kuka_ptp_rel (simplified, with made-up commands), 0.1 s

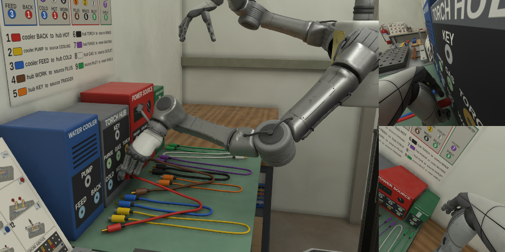R joints 95 42 -50 89 -113 101 -120, 636 -32 451, 0 0 -100, 100 0 0, 104, tips 9 -10 133, 25 112 135, 7 113 135, -11 113 131. L joints 36 36 -30 80 4 -91 124, 756 440 72, 46 -3 -89, 0 -100 3, 16, tips 15 -28 134, 16 -74 135, 7 -47 73, -11 -43 69. Torso joints 740. Base. Camera 339 1410 507, 21 -94 -27, -97 -22 0

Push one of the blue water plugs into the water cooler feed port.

L: PTP_REL {A1 -1.67, A2 1.31, A3 0.85, A4 3.35, A5 -0.10, A6 -0.75, A7 0.33}
L: GRIP(12.9)
L: SET_thumb({thumb_x -0.2, thumb_y -2.5, thumb_z 0.9})
L: SET_index({index_x -0.5, index_y 1.3, index_z 0.2})
L: SET_middle({middle_x 0.0, middle_y -0.7, middle_z 5.4})
